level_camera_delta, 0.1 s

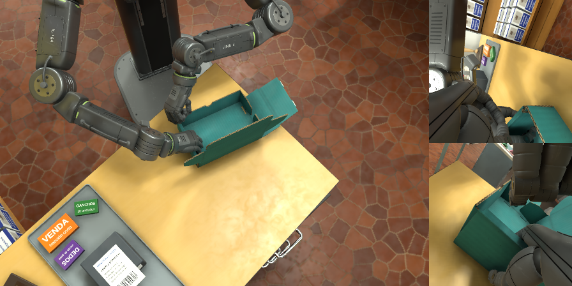R -66 1172 430, 6 100 3, 90 -6 43, 6, tips 13 31 103, 18 49 103, 4 50 103, -11 50 101, -23 50 92. L -76 1089 477, 34 85 -39, 75 0 66, 0, tips 15 -31 90, 16 -43 92, 6 -37 62, -8 -34 55, -18 -33 50. Base. Camera 1184, 1 94 35, 100 -1 0

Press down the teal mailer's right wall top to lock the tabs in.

R499512499499500501494t502512496i499495499m500500501r500499500l500500500 L494517498501499502500t500496500i501500500m500500500r500500500l500500500 B500500500
